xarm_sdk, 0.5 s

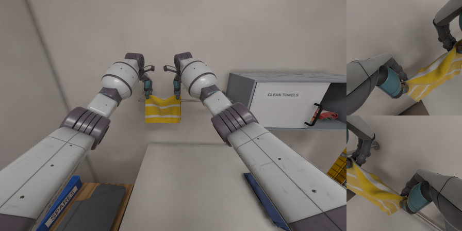R 969 -30 550, -5 -1 -100, 100 4 -5, 3, tips 22 42 153, 30 65 155, 6 66 154. L 976 175 551, -5 0 -100, -99 12 5, 2, tips 22 -44 152, 30 -67 155, 6 -65 154. Base. Head 0 25. Camera 132 0 793, 91 0 -42, 0 -100 0
right.set_servo_cartesian([968.7, -29.7, 550.3, -177.0, 0.3, 92.6])
right.set_gripper_position(19)
right.move_thumb(21.7, 42.4, 152.6)
right.move_index(29.9, 65.3, 154.7)
right.move_middle(6.1, 65.7, 153.9)
left.set_servo_cartesian([975.7, 174.8, 550.5, 177.1, -0.2, -96.9])
left.set_gripper_position(14)
left.move_thumb(21.7, -43.8, 152.0)
left.move_index(30.1, -66.8, 154.6)
left.move_middle(5.5, -65.4, 153.9)
base.move(0.0, 0.0, 0.0)
head.move(0.0, 25.0)

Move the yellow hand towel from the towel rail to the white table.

right.set_servo_cartesian([969.4, -30.5, 552.1, -176.8, 0.3, 92.6])
right.set_gripper_position(0)
right.move_thumb(22.0, 48.7, 151.1)
right.move_index(29.4, 57.9, 152.0)
right.move_middle(5.7, 62.3, 152.8)
left.set_servo_cartesian([976.0, 174.7, 552.6, 176.8, -0.2, -96.9])
left.set_gripper_position(0)
left.move_thumb(21.7, -50.9, 150.4)
left.move_index(29.1, -58.6, 152.6)
left.move_middle(5.6, -62.9, 153.0)
